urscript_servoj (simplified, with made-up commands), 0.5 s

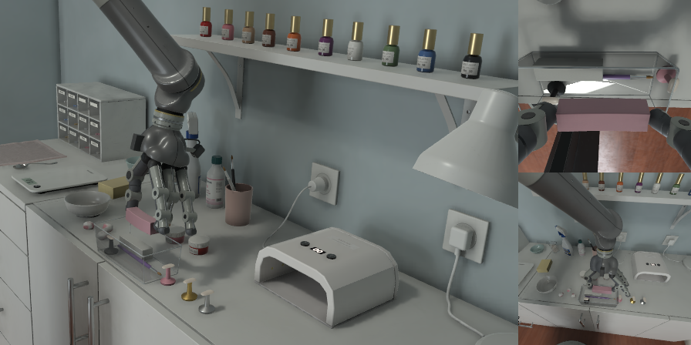R joints 41 54 -41 99 16 63 23, 190 -485 113, -17 18 -97, -73 -69 0, 90, tips 0 -59 176, 30 115 164, 0 54 178, -30 116 164. Torso joints 849. Camera -898 -767 543, 96 5 -29, 8 -100 6
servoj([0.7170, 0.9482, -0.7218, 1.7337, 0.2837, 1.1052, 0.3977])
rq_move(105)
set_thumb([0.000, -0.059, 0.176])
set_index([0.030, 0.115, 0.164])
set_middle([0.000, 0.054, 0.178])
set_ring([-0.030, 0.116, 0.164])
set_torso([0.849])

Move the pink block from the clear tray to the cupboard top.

servoj([0.7411, 1.0610, -0.6787, 1.4407, 0.2094, 1.2114, 0.3704])
rq_move(130)
set_thumb([0.000, -0.058, 0.176])
set_index([0.030, 0.115, 0.165])
set_middle([0.000, 0.051, 0.178])
